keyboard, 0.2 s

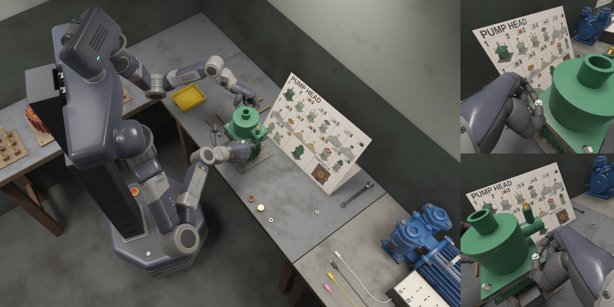R 9 1294 829, 13 67 73, 98 0 -17, 1, tips 17 35 106, 18 58 108, 7 44 64, -10 41 57, -21 41 52. L 32 1295 967, 8 82 -57, -99 0 -14, 1, tips 19 -35 107, 18 -58 108, 7 -43 67, -10 -40 59, -21 -40 54. Base. Camera 1466, -3 86 52, 100 3 0

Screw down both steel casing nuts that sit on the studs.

R> d1 e6 x1 L> w1 e8 x1 thumb 0 -1 0 middle 0 0 -2 ring 0 -1 -2 little 0 -1 -1
